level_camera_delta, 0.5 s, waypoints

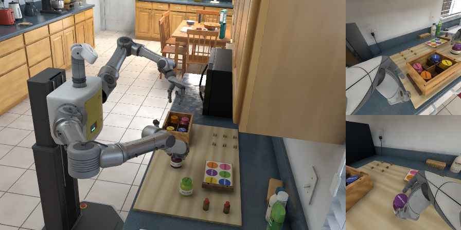R 68 825 1248, 1 84 55, 100 0 -2, 31, tips 13 18 134, 16 83 136, 7 47 80, -11 44 71. L 57 768 1709, -13 91 -39, -95 0 33, 24, tips 14 -23 134, 16 -79 136, 7 -47 80, -11 -43 72. Base. Camera 907, 3 45 89, 100 -6 0

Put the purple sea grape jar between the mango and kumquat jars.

R500500500500499500490t501506500i500492500m500500500r500500500 L500500500500500500501t500500500i501501499m499500500r500500500 B500500500
